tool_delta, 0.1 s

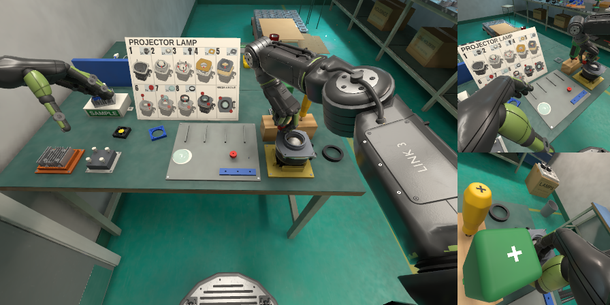R 169 434 465, 1 100 -1, 73 -1 -68, 17, tips 15 31 124, 24 62 126, 6 64 125, -10 41 57, -22 41 52. L -297 266 336, 54 82 -21, -35 -1 -94, 96, tips 15 12 123, 21 -106 124, 4 -106 125, -13 -107 122, -28 -104 102. Base. Head -1 51. Camera 554, 0 78 63, 100 0 0

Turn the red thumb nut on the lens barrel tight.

R501499499501501512485t502510498i499493498m500494498r499501499l500501499 L500501500500500500500 B500500500
